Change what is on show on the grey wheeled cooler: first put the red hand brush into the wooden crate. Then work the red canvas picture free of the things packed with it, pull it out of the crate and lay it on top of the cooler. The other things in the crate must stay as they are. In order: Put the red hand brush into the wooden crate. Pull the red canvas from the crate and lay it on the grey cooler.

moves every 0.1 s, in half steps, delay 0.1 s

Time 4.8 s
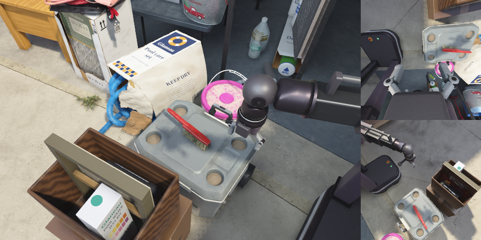C552 R544660355500600500422500562070e568611348

hold
R497500508502496501500
R491500521506490506500
R482498538509482511500
R477498552514474514500
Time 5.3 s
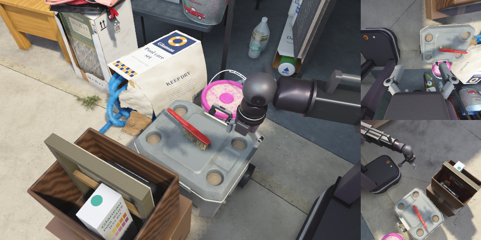C552 R543660358497600503418496558069e568611349

R472494568521466516500
R469492583526460519500
R468488592529458517500
R470482593533456515500
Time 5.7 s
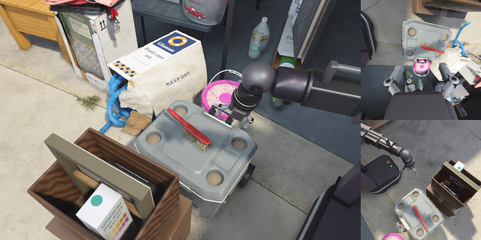C552 R537659374482597515408478532069e569611357

R472478592537456513500
R476476590538458511500
R480476588541458508500
R483472587542460506500
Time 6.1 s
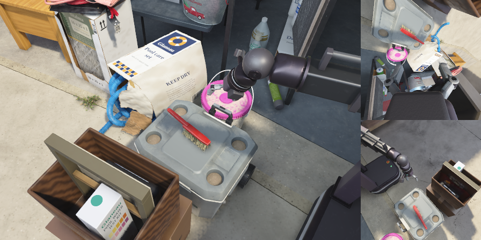C552 R531654394466588532406466494069e570611367

R485470581544462503500
R486466582545462501500
R489464579546464499500
R494462578548466496500
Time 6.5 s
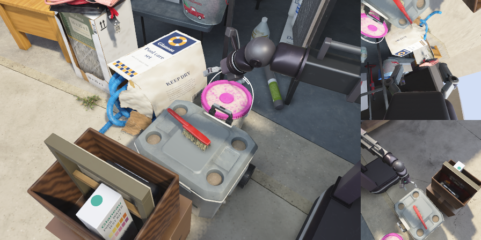C552 R528647414452573549415475453069e573611379

R496466567545470494500
R497470555538476494500
R497476541529482495500
R499482531521486497500
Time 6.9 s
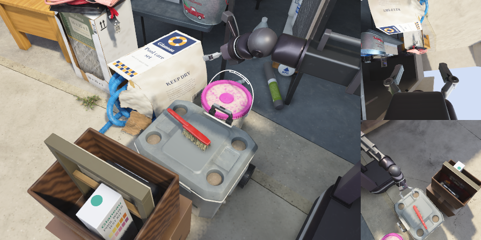C552 R527641427445560558425495434069e576611386

R501488517513492499500
R501494506506498499500
hold
hold
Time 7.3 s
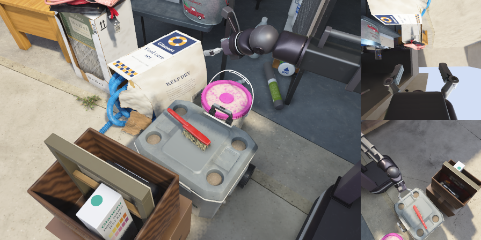C552 R527639429443557559428500431069e576611387

R498500499
R498502499
R500506500
R500514500e500514500
R500520500e500522500
R500526500e500526500
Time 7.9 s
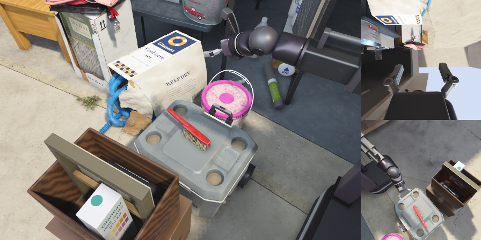C552 R527641429443557559428500431069e576614387

R500532500e500532500
R500540500e500538500
R498546499e500542500
R498550499e499544502
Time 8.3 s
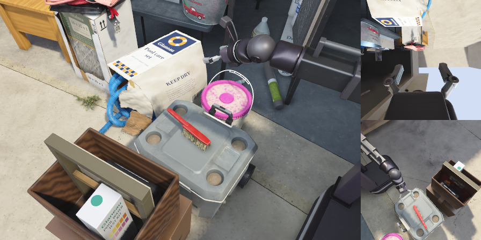C552 R527649429443557559428500431069e576622387

R500556500e498544503
R501556498e498544503
R501554498e499544502
R500552500e499544502
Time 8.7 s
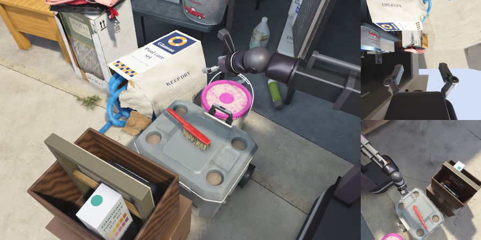C552 R527658429444559559428500431069e576630387

R500550500e499544502
R500550500e500544500
R500552500e499544502
R500552500e499544502
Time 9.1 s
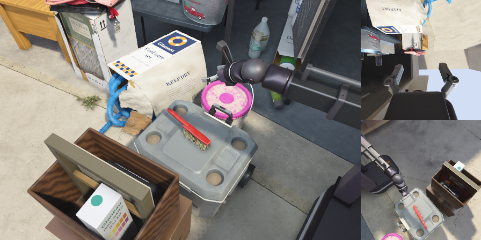C552 R527668429444559559428500431069e576640387

R500552500e500544500
R498552499e500544500
R498552499e499544502
R500550500e500544500
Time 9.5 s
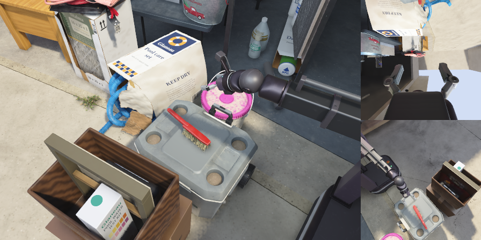C552 R527679429444559558428500431069e576650387

R500550500e500544500
R500550500e500544500
R500552500e500544500
R501550498e500544500
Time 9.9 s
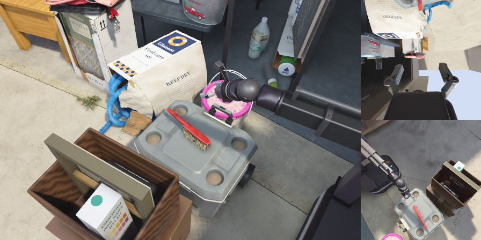C552 R527690429444559559428500431069e576662387

R501550498e500544500
R500550500e500544500
R500552500e499544502
R500552500e499544502
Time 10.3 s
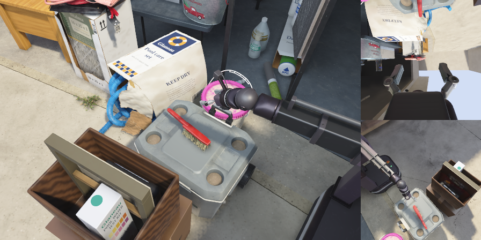C552 R527698429444559559428500431069e576670387

R500550500e499544502
R500552500e499544502
R498552499e499544502
R498552499e499544502
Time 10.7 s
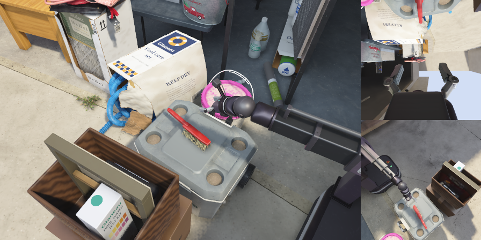C552 R527710429444559558428500431069e576682387

R500550500e500544500
R500550500e500544500
R500552500e500544500
R500552500e500544500
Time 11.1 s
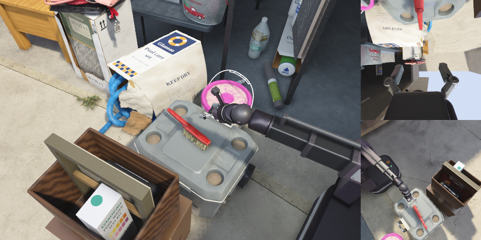C552 R527718429444559559428500431069e576690387

R500550500e500544500
R500552500e500544500
R500550500e500544500
R500546500e501544498
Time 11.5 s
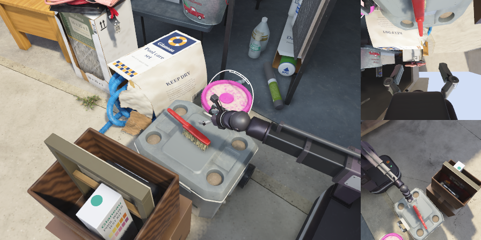C552 R527730429444559558428500431069e576702387

R500540500e502544497
R501534498e502538497
R500524500e501526498
R498514499e500514500
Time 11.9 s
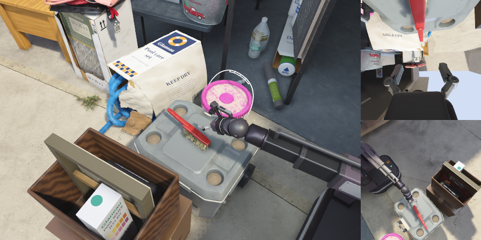C552 R528737429443557559428500431069e576709387

R498508499e500508500
hold
hold
hold
R500506500
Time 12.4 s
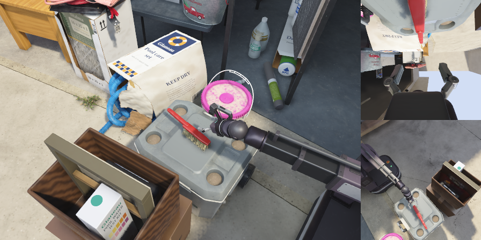C552 R527739429443557559428500431069e576711387

R500518500e500518500
R500532500e500532500
R500544500e499540502
R500556500e498544503
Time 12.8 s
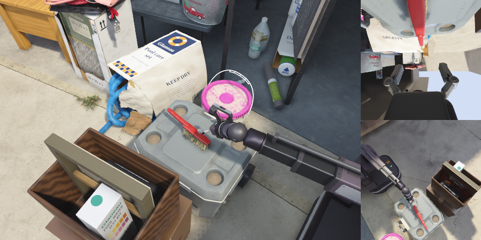C552 R527744429443557559428500431069e576715387

R500558500e498544503
R500554500e499544502
R500552500e499544502
R500552500e500544500
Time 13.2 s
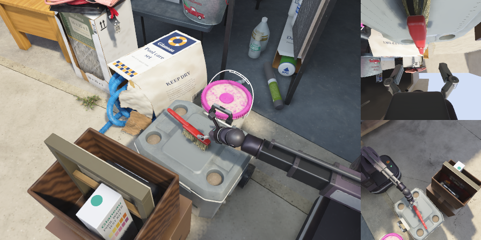C552 R527755429444559558428500431069e576725387

R500550500e500544500
R500550500e500544500
R500550500e500544500
R500546500e501544498
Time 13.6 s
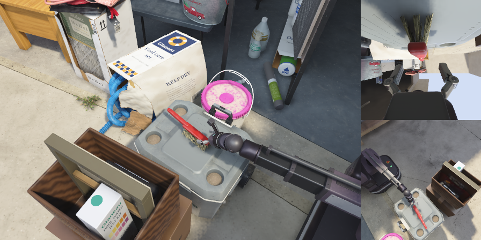C552 R527765429444559559428500431069e576735387

R500534500e504540498
R501518498e502522497
hold
hold
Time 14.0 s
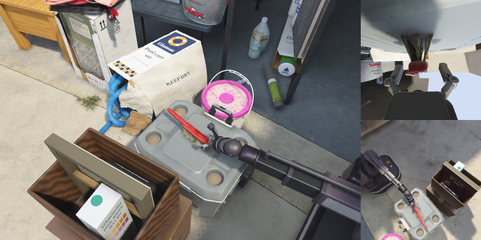C552 R528771429443557559428500431069e576743387

hold
hold
R500500500500500500460
R500500500500500500460
R500500500500500500460
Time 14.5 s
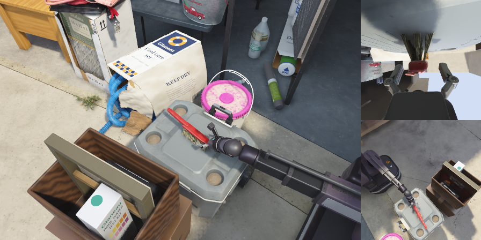C552 R528771429443557559428500431068e576743387

R500500500500500500460
R500500500500500500460
R500500500500500500490
R497500501500500500490
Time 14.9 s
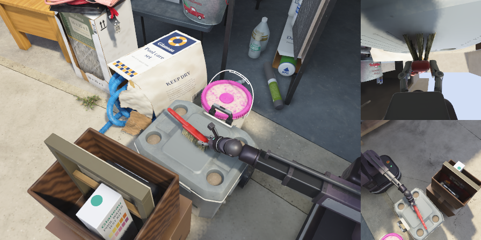C552 R528771429443557559428500431035e576743387

R497500501500500500490
hold
R500500500
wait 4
R500496500
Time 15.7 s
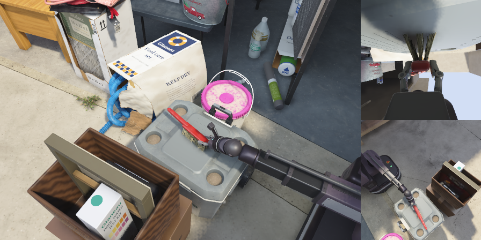C552 R527771429443557559428500431035e576743387

R500490500e500490500
R500480500e500482500
R500472500e501474498
R501466498e501468498
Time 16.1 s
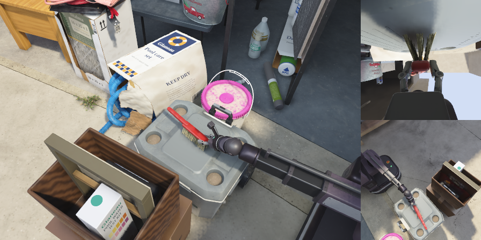C552 R527768429444558559428500431035e576741387

R501460498e501464498
R500454500e501458498
R500448500e501456498
R500442500e504456498
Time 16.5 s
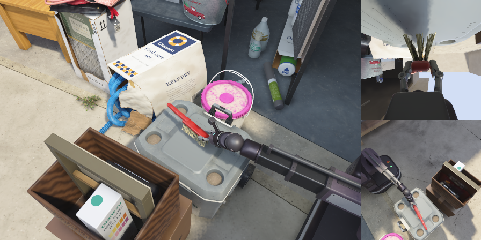C552 R527758429444557559428500431035e576730387

R500442500502500501500e505456496
R500444500e502456497
R501446498e501456498
R501446498e501456498
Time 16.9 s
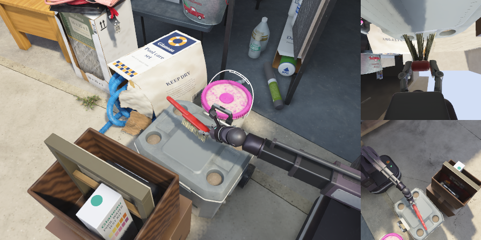C552 R527748429443556560428500431035e577720387

R500446500e501456498
R500448500e500456500
R500448500e500456500
R500444500e501456498
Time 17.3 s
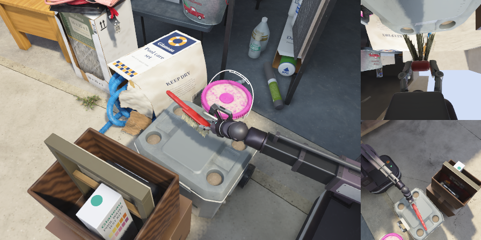C552 R527738429443556560428500431035e577710387

R500448500e500456500
R500448500e500456500
R500448500e501456498
R500446500e501456498
